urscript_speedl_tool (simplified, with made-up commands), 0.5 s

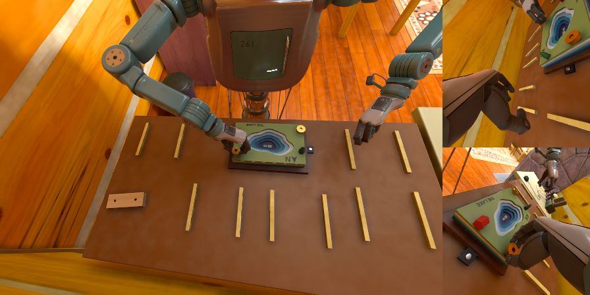R -25 642 315, -1 99 -15, 99 0 -11, 23, tips 14 27 124, 24 65 125, 6 65 125. L 373 583 291, 6 89 -46, 78 24 57, 28, tips 16 -17 107, 16 -76 107, 6 -43 74. Base. Camera 722, -11 89 45, 99 12 0

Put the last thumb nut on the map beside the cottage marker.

right: speedl(in_tool([0.000, 0.000, 0.000, 0.10, 0.00, 0.73]), a=5)
right: rq_move(232)
right: set_thumb([0.003, -0.001, 0.000])
right: set_index([0.000, 0.000, 0.000])
right: set_middle([0.000, 0.000, 0.000])
left: speedl(in_tool([0.000, 0.000, 0.000, 0.00, 0.00, 0.00]), a=5)
left: rq_move(181)
left: set_thumb([0.000, 0.000, 0.000])
left: set_index([0.000, 0.000, 0.000])
left: set_middle([0.000, 0.000, 0.000])
set_base([0.000, 0.000, 0.000])
